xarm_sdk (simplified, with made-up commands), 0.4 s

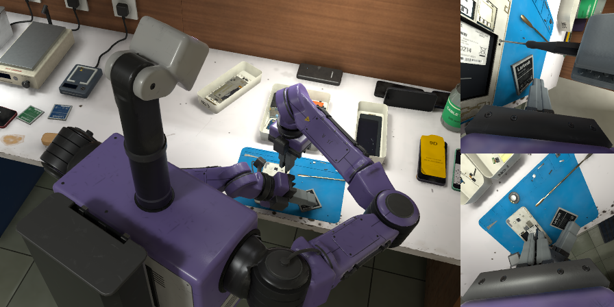R 480 -30 95, 0 0 -100, -9 -100 0, 7. L 457 -117 33, 57 -67 -47, 23 -42 88, 0. Base. Camera -346 -445 1165, 54 39 -75, 58 -81 0
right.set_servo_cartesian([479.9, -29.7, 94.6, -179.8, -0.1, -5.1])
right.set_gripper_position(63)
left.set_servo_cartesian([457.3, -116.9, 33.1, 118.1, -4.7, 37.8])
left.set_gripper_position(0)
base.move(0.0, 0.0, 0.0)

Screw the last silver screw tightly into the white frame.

right.set_servo_cartesian([480.5, -28.0, 90.3, -179.8, 0.2, -66.3])
right.set_gripper_position(0)
left.set_servo_cartesian([457.3, -116.9, 33.0, 118.1, -4.6, 37.8])
